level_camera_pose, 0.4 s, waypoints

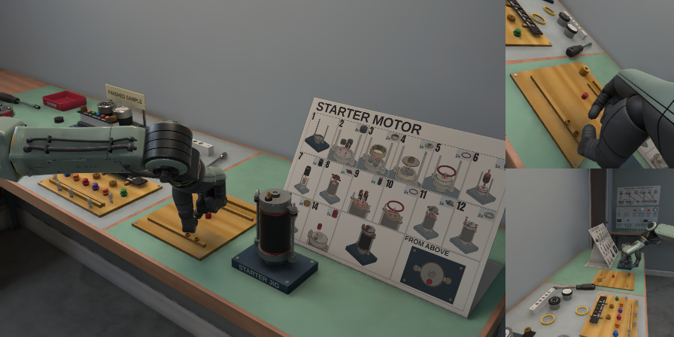R -111 528 878, 2 100 9, 27 -9 96, 3, tips 22 40 128, 24 73 131, 8 52 89, -13 49 80. Base. Camera 580, 0 42 91, 100 1 0
R472632470502600509527491596003t500500500i500500500m500500500r500500500 B500500500

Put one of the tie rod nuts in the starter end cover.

R472643469502600509528491595004t500499500i500501500
